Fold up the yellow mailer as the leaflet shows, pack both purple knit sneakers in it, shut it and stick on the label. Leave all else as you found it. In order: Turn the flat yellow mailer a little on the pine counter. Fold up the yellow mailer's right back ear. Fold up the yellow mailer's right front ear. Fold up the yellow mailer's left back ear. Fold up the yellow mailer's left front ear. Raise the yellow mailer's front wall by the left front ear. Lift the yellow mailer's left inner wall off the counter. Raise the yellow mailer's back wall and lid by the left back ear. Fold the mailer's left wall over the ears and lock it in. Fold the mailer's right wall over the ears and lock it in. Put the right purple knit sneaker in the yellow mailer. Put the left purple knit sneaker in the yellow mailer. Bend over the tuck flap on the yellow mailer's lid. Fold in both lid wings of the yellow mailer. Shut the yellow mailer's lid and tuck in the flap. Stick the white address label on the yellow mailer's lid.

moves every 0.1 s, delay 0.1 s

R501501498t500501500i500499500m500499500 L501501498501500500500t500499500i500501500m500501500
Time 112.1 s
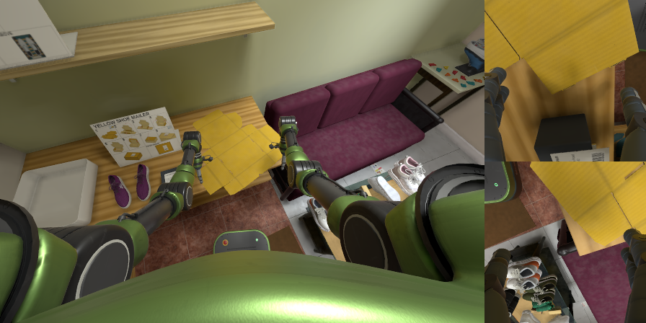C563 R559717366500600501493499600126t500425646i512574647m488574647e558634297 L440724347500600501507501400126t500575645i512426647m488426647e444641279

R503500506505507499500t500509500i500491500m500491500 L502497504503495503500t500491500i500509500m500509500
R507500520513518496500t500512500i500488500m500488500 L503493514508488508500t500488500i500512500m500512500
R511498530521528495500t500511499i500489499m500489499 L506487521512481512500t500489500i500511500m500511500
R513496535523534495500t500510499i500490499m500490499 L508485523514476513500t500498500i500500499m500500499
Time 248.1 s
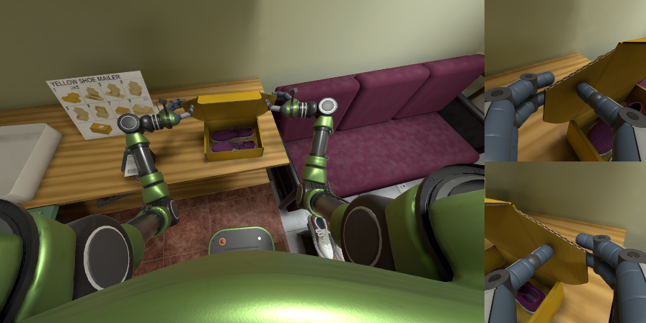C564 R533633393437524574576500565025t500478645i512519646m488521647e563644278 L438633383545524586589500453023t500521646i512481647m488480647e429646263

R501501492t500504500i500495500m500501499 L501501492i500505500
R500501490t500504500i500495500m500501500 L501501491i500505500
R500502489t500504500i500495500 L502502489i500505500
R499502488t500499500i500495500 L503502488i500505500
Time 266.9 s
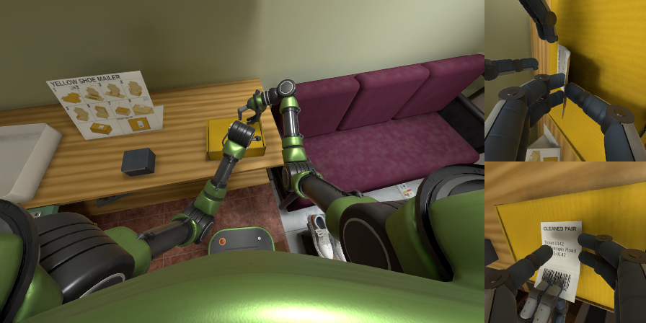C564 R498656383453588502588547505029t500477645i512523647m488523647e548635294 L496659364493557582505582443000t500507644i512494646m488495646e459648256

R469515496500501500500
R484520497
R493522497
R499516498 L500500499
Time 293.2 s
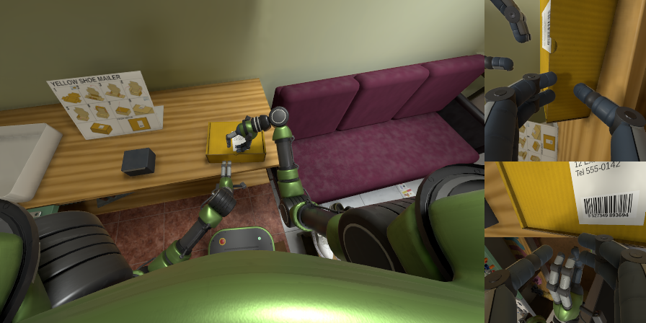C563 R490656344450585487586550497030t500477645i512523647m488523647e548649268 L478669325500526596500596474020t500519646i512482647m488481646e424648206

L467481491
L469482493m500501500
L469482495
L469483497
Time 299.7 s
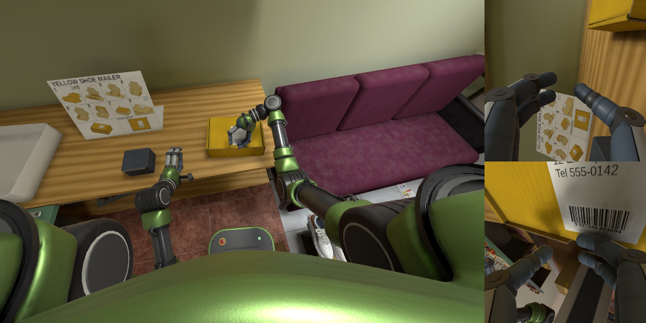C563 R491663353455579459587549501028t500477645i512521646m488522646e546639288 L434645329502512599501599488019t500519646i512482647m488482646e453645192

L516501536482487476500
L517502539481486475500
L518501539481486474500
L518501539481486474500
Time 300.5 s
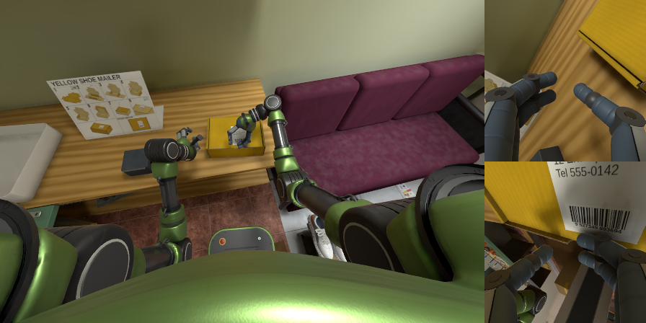C563 R491663353455579459587549501028t500477645i512522646m488522646e546639287 L445646354491554584561569462019t500519646i512482647m488482646e443653243

L516501538480487474500
Ri500508502 L516501539481486474500
L515501539481486474500
L515502539481486474500
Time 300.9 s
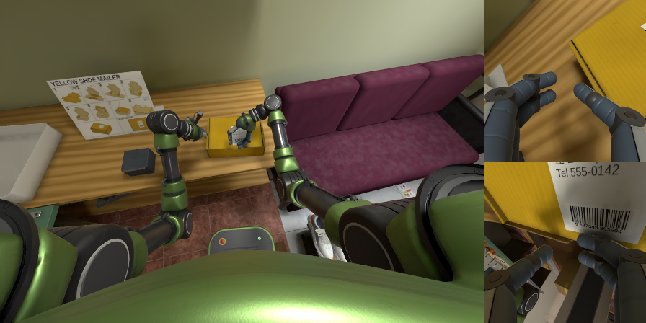C564 R491663353455579459587549501028t500477645i512522646m488522646e546639287 L451647368499573568584538461019t500519646i512482647m488482646e441647264

Ri500509502 L515502539481486474500
L515502539481486474500
L515502539482486474500
L515502539482486474500
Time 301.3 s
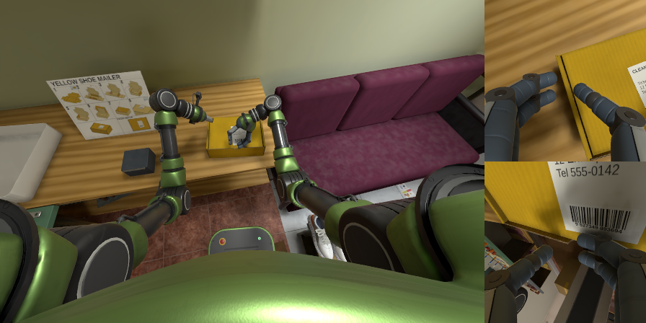C564 R491663353455579459587550501029t500477645i512522646m488522646e546639287 L456648381513585550596502472019t500519646i512482647m488482646e439639280

L515502539482486474500
L515502538482486474500
L520505536483487476500
Ri500510502 L526508534485488479500
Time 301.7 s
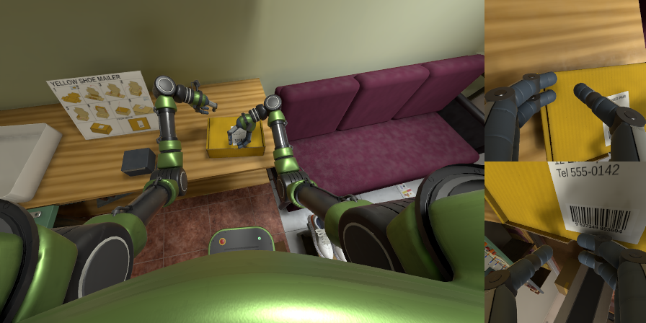C564 R491663353455579459587550501029t500477645i512522646m488522646e546639287 L461648393531588536595472488019t500519646i512482647m488482646e437632289

L534512525490492486500
L540515516
L543517509
L543517507
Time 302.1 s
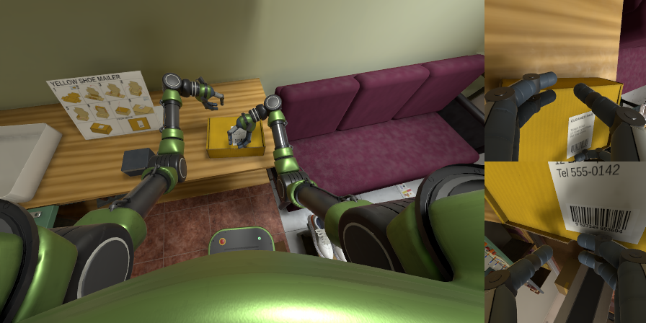C564 R492663352455579459587550501029t500477645i512522646m488522646e546639287 L473652403544585527588453504019t500519646i512482647m488482646e440624298

Ri500510503 L541517507
L538516506
L530516503
L522515500502500500500
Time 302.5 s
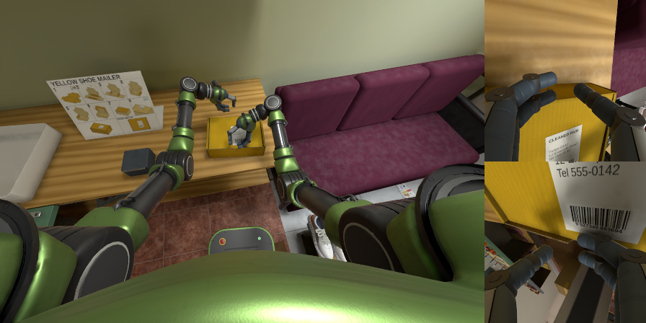C564 R491663353455579459587550501029t500477645i512522647m488522646e546639287 L487659406544586527588453504019t500519646i512482647m488482646e445622300

L513514497
Ri500511502 L508512495
L504505495
hold
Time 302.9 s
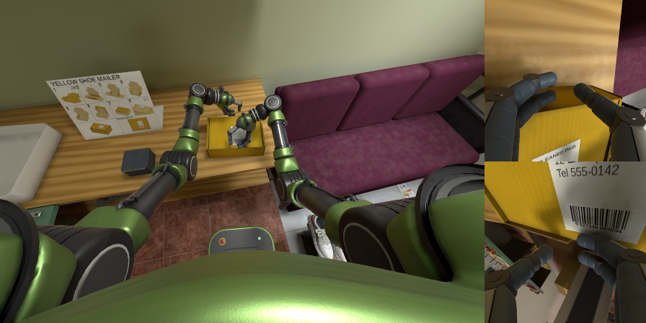C564 R491663353455579459587550501029t500477645i512522647m488522646e546639287 L491667405544586526588453504019t500519646i512482647m488482646e447623299

hold
hold
R501503500 Lm500499500
R501502502i500511501
R501502504 L501491500
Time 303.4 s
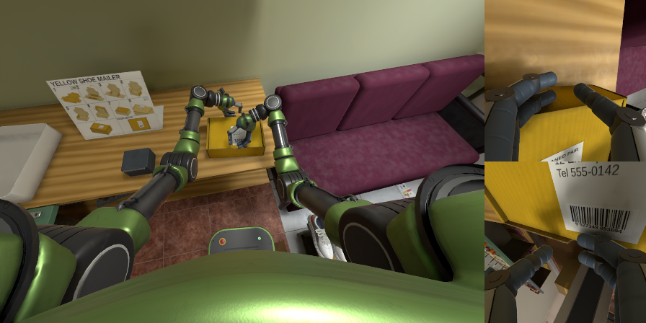C564 R491663353455579459587550501028t500477645i512522647m488522646e546639287 L492667405544586527588453504019t500519646i512482647m488482646e447623298

R500502506
R500502506i500511502
R500503505
R500503506
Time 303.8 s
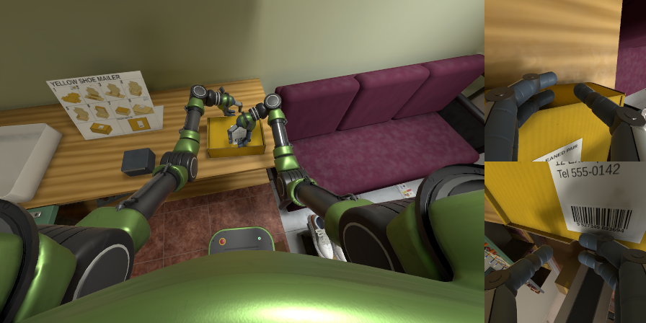C564 R491663354455579459587549501030t500477645i512524646m488522646e545638288 L492666406544585527588453503020t500519646i512482647m488480647e447623299

R500503507i500509502 Lm500502500
R499503508 Lm500503500
R499503507
R499503507i500508502 Lm500506499
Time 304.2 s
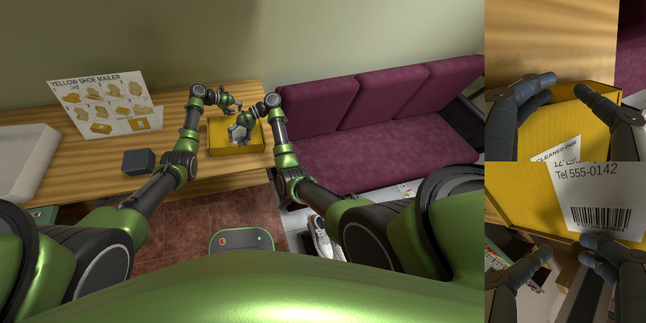C564 R491663356455579458587549500030t500477645i512524646m488522646e545637290 L491665406544585529588453502022t500519646i512482647m488478648e447623299

R500500497501500500500 L500494498502500500500
Ri500507502 Lm500508498
R501500496 L500495497501499500500m500508498
Ri500505502 L501495497m500505499
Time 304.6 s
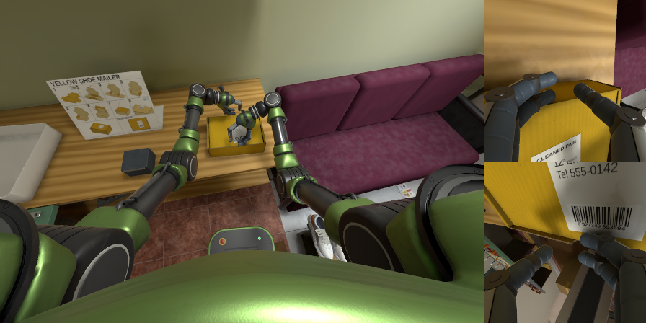C564 R492662356456579458587549500030t500477645i512525647m488522646e545637289 L491665406544585529588453502018t500519646i512482647m488484646e447623298

hold
Lm500500499
Ri500503501 Lm500499500
hold
R502499498504501501500i500502501 L499486501t500509500i500492500m500489501
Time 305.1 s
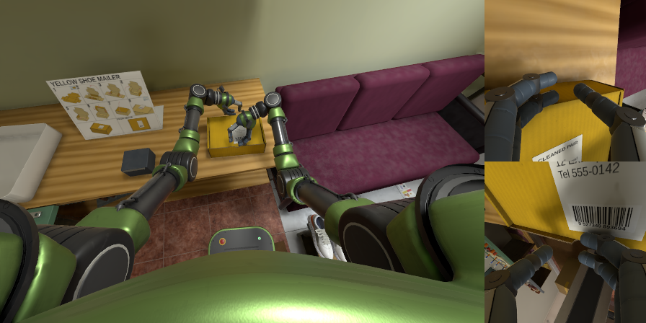C564 R492662355456579458587549500030t500477645i512525648m488522646e545637289 L491665406544585528589454502018t500519646i512482647m488486646e447623299

R505496497512501502500 L496476503t500517500i500483500m500480501
R506495500518503501500i500501500 L485468503t500522500i500479500m500472500
R505497505521506500500i500499499 L472462500502500500500m500474499
R502500511521509499500i500497498 L458462495502500500500m500488500
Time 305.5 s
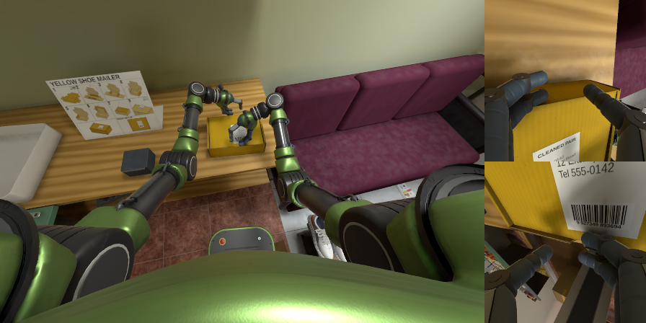C564 R493661356454584471587550505031t500477645i512527648m488522646e547641284 L488661406544585528588453503055t500537646i512465647m488464647e445622299

R500504514520510499500i500497499 L447463492m500498500
R499508513517509500500 L441466487
R499513510513507500500i500498500 L440468484i500499500m500503501
R499513511509505500500 L442473475
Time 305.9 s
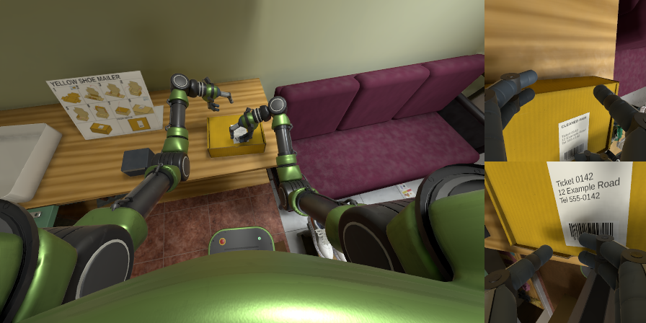C564 R493663361453588495588548507029t500477645i512523647m488522646e548644277 L471650404544585529588453503066t500542646i512460647m488458646e437624297

R498509516 L447478467500500500500m500501500
R497506522 L450484458
R496504526i500505501 L453487455
R496503527m500505502 L453488453
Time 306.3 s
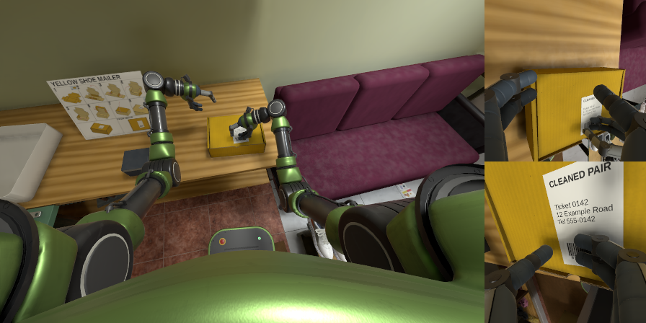C563 R493664368453588502588547507024t500477645i512518645m488518645e547642282 L452642393544585530588453502066t500542646i512460647m488459647e429630291

R496503527i500508502m500507503 L454488452
R497503526i500509503m500508503 L464490461
R497503526i500510503m500509503 L479495476
R498503521i500510503m500510503 L493499490
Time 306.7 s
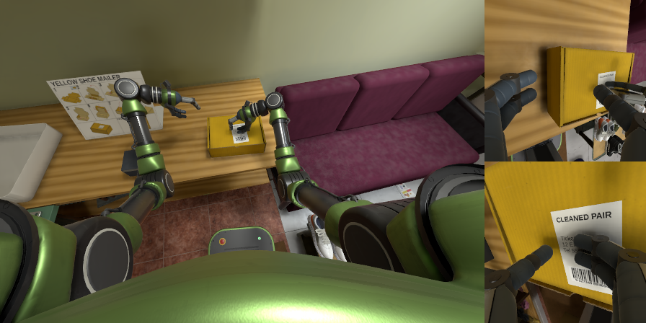C563 R491664377453588502588547507025t500477645i512518645m488518645e546637290 L438638379544585530588453503066t500542646i512460647m488459647e424635283

R499504513i500511503m500511503
Rm500511503
Ri500511503m500511503
Ri500512503m500512503
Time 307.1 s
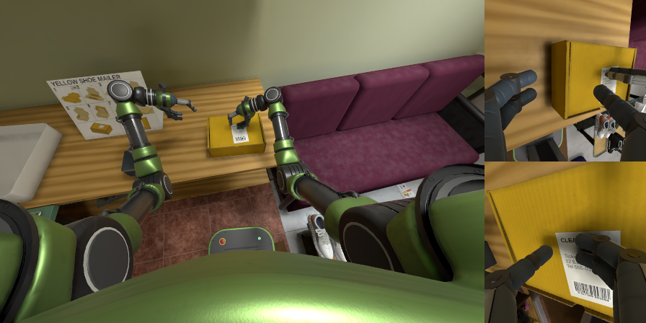C564 R491663382453588502588547507026t500477645i512520646m488519646e545635293 L437638377544585529588453503066t500542646i512460647m488459647e424634283

Ri500512503m500513503
Ri500512503
Ri500512503m500513503
Ri500513503m500513503 L502500501
Rm500514503 L502499501
Ri500513503
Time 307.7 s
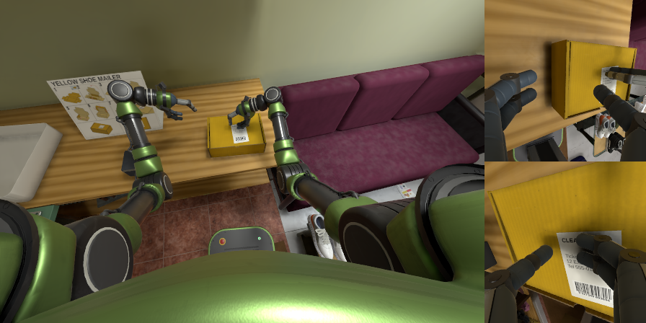C563 R491663382453588502588547507027t500477645i512521646m488520646e546635293 L437638378544585529588453503066t500542646i512460647m488459647e424634284

Ri500513503m500514503
Ri500514503m500515503
hold
R502504499t500495500i500519502m500520502
R502494498t500486500i500530501m500531501
R504481497t500482500i500538499m500539499
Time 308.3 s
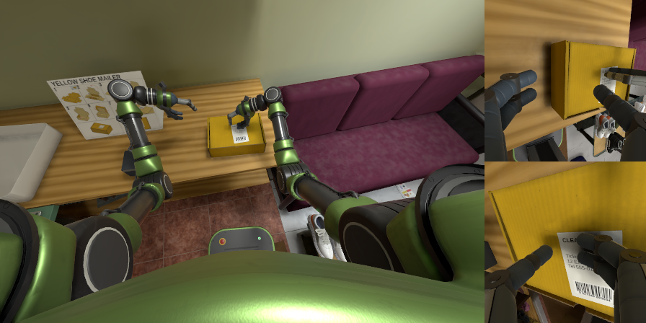C563 R491663382453588502588547507033t500474645i512524646m488524646e546635294 L437638378544585529588453503066t500542646i512460647m488459647e424634284

R511466495i500536497m500537497
R520458492i500525496m500527496
R535458488500500501500i500497500m500498500
R547466485i500484502m500483502
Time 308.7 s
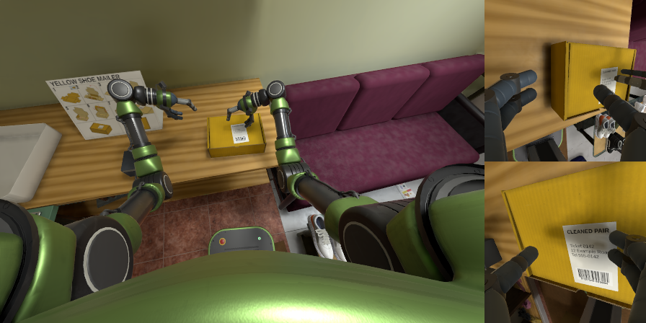C564 R493654380453588502588547506085t500459645i512560645m488561645e546635293 L437638377544585529588453503066t500542646i512460647m488459647e424634282

R555473484i500482502m500480502
R558477484i500488501
R558478484i500494500
R554480486
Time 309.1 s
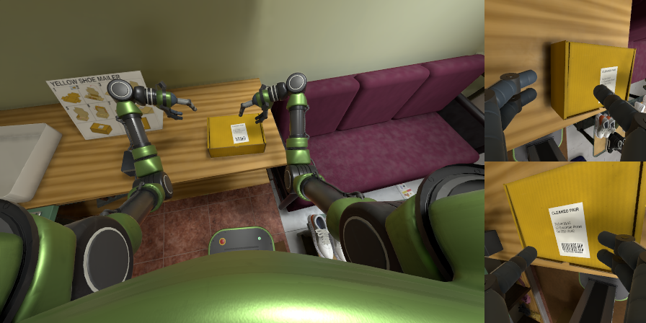C564 R510643376452588502588547506069t500458645i512544647m488544647e553636292 L437637377544585529588453503066t500542646i512460647m488459647e424634283

R537486490
R518493494m500499500
hold
R500500498
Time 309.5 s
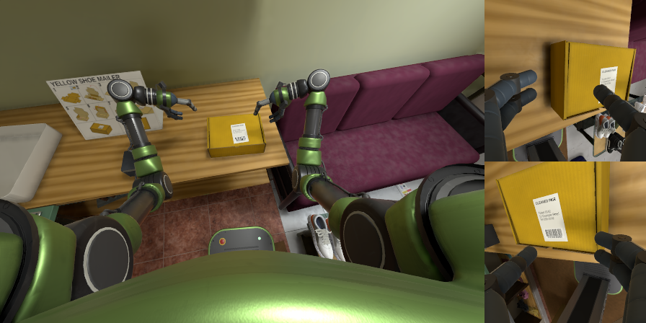C564 R524637372452588502588548506067t500458645i512541647m488542647e559636292 L437637377544585529588453503066t500542646i512460647m488459647e423634283

hold
hold
hold
hold
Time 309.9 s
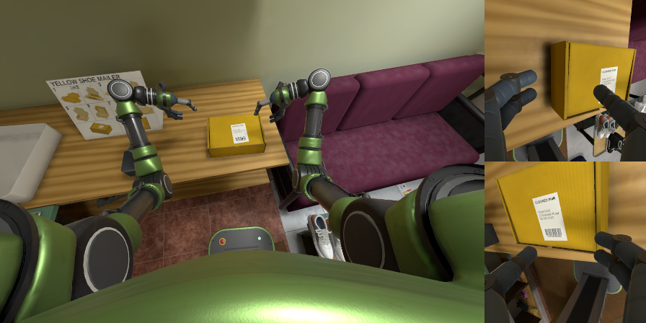C564 R524637372453588502588547506067t500458645i512541647m488541647e559636292 L437638377544585529588453503066t500542646i512460647m488459647e424634283

hold
hold
hold
hold
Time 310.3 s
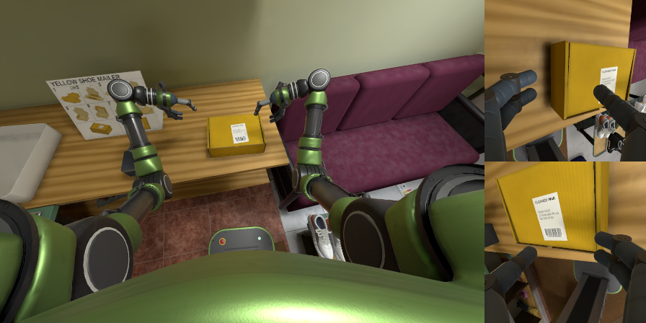C564 R524637372453588502588547506067t500458645i512541647m488541647e559636292 L437638377544585529588453503066t500542646i512460647m488459647e424634283

hold
hold
hold
hold
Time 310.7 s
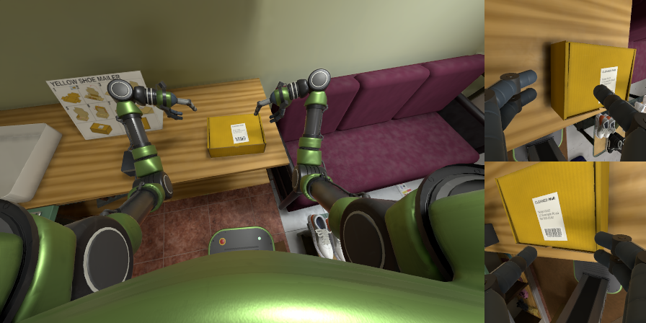C564 R524637372453588502588547506067t500458645i512541647m488541647e559636292 L437638377544585529588453503066t500542646i512460647m488459647e424634283

done
